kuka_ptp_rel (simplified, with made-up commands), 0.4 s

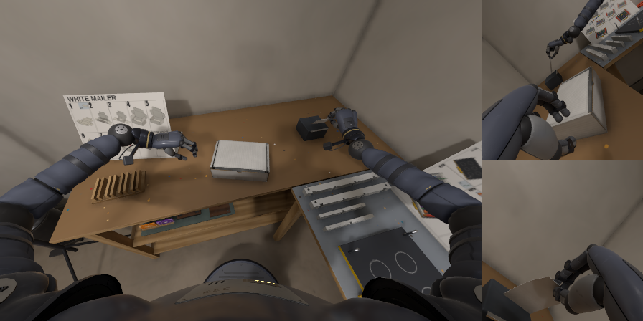R joints 45 56 -61 77 -65 -23 126, 728 -401 180, 82 -8 -57, 58 14 80, 0, tips 15 40 123, 23 51 125, 6 51 125, -10 42 58, -22 41 53. L joints 44 57 -50 89 -56 57 107, 530 210 143, 10 -41 -91, -21 88 -42, 30, tips 15 -24 124, 24 -70 125, 7 -69 125, -10 -40 66, -21 -39 59. Torso joints 747. Base. Head 1 52. Camera 125 1 631, 62 1 -79, 1 -100 0

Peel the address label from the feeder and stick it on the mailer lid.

R: PTP_REL {A1 -0.24, A2 0.06, A3 -0.87, A4 3.31, A5 6.03, A6 -3.25, A7 -6.18}
R: SET_thumb({thumb_x 0.0, thumb_y 2.1, thumb_z -1.4})
R: SET_index({index_x 0.0, index_y -1.3, index_z -0.4})
R: SET_middle({middle_x -0.3, middle_y -1.1, middle_z -0.8})
R: SET_ring({ring_x -0.5, ring_y 0.0, ring_z -0.9})
L: PTP_REL {A1 1.95, A2 -2.08, A3 -0.97, A4 -1.43, A5 -1.39, A6 0.32, A7 1.26}
L: GRIP(22.5)
L: SET_thumb({thumb_x -0.2, thumb_y -4.4, thumb_z 0.5})
L: SET_index({index_x -0.1, index_y 3.6, index_z 0.0})
L: SET_middle({middle_x 0.0, middle_y 5.0, middle_z 0.0})
